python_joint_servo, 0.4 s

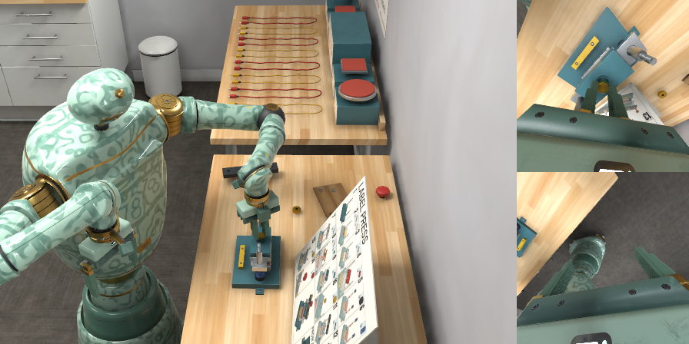R joints 126 64 -85 124 -115 137 -167, 359 -278 1143, 0 0 -100, 0 -100 0, 110. L joints 83 48 -81 120 115 -114 79, 430 191 925, 5 1 -100, 49 87 3, 20. Torso joints 299. Base. Camera 1171 -887 2147, -45 65 -61, 84 55 -3
right.servo_j([2.195, 1.123, -1.481, 2.161, -1.999, 2.386, -2.922])
right.gripper.move(0.110)
left.servo_j([1.456, 0.830, -1.407, 2.092, 2.004, -1.985, 1.379])
left.gripper.move(0.020)
torso.move(0.299)
base.move(0.000, 0.000, 0.000)

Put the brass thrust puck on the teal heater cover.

left.servo_j([1.454, 0.830, -1.407, 2.077, 2.020, -1.983, 1.365])
left.gripper.move(0.000)
